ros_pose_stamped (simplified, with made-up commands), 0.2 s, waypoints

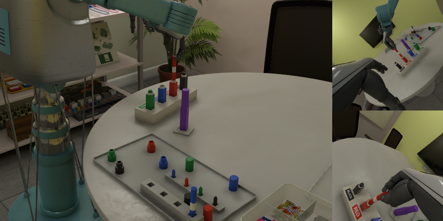R 390 -299 212, 3 -1 -100, 53 -85 2, 7, tips 15 35 124, 22 57 125, 4 57 125. L 479 -11 234, 1 -26 -97, -4 97 -26, 96, tips 15 12 123, 21 -106 124, 4 -106 125. Base. Camera -721 -1360 747, 64 63 -45, 71 -70 2
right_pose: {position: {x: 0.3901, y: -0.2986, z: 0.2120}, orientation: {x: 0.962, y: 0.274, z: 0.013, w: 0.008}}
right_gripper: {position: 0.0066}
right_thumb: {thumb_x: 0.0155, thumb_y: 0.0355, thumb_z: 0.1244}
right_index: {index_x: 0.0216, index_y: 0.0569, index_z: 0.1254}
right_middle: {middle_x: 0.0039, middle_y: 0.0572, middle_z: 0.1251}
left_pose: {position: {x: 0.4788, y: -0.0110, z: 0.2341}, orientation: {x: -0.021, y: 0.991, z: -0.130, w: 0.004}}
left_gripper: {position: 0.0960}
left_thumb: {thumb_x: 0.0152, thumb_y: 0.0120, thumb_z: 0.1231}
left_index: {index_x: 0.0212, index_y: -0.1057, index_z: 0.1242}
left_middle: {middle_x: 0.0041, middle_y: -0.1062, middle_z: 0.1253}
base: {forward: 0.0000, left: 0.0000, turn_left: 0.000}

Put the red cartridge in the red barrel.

right_pose: {position: {x: 0.3900, y: -0.2986, z: 0.2050}, orientation: {x: 0.962, y: 0.274, z: 0.013, w: 0.008}}
right_gripper: {position: 0.0000}
right_thumb: {thumb_x: 0.0163, thumb_y: 0.0457, thumb_z: 0.1213}
right_index: {index_x: 0.0210, index_y: 0.0497, index_z: 0.1227}
right_middle: {middle_x: 0.0042, middle_y: 0.0539, middle_z: 0.1235}
base: {forward: -0.0002, left: -0.0001, turn_left: 0.000}
